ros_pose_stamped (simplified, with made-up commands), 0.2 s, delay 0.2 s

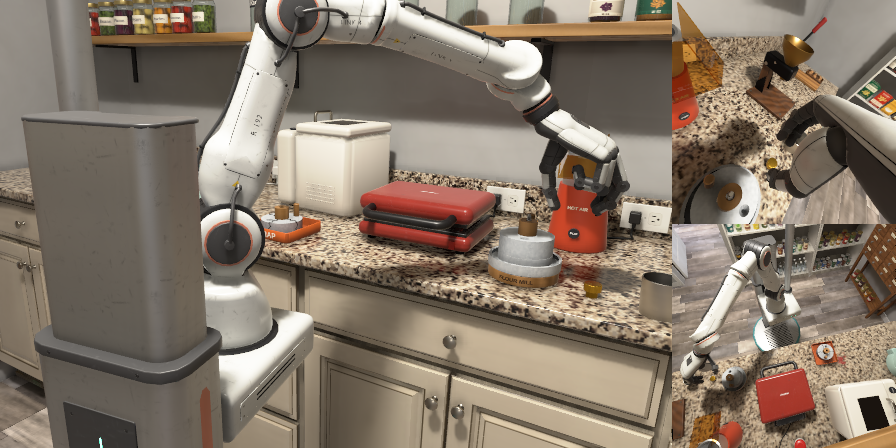R 463 -540 182, 16 -2 -99, 9 -100 4, 54, tips 21 28 176, 33 104 178, 9 104 178, -14 58 93, -30 56 83. Base. Camera -655 -477 425, 89 35 -28, 37 -93 1
pose: {position: {x: 0.4632, y: -0.5401, z: 0.1821}, orientation: {x: 0.996, y: 0.047, z: 0.080, w: 0.016}}
gripper: {position: 0.0545}
thumb: {thumb_x: 0.0215, thumb_y: 0.0283, thumb_z: 0.1761}
index: {index_x: 0.0334, index_y: 0.1042, index_z: 0.1777}
middle: {middle_x: 0.0093, middle_y: 0.1040, middle_z: 0.1776}
ring: {ring_x: -0.0139, ring_y: 0.0579, ring_z: 0.0927}
little: {little_x: -0.0304, little_y: 0.0562, little_z: 0.0834}
base: {forward: 0.0000, left: 0.0000, turn_left: 0.000}

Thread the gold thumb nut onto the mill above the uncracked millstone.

pose: {position: {x: 0.4462, y: -0.5818, z: 0.1695}, orientation: {x: 0.985, y: 0.174, z: 0.017, w: 0.007}}
gripper: {position: 0.0542}
thumb: {thumb_x: 0.0216, thumb_y: 0.0284, thumb_z: 0.1761}
middle: {middle_x: 0.0093, middle_y: 0.1041, middle_z: 0.1775}
ring: {ring_x: -0.0140, ring_y: 0.0573, ring_z: 0.0936}
little: {little_x: -0.0302, little_y: 0.0556, little_z: 0.0850}
base: {forward: 0.0000, left: -0.0001, turn_left: 0.000}
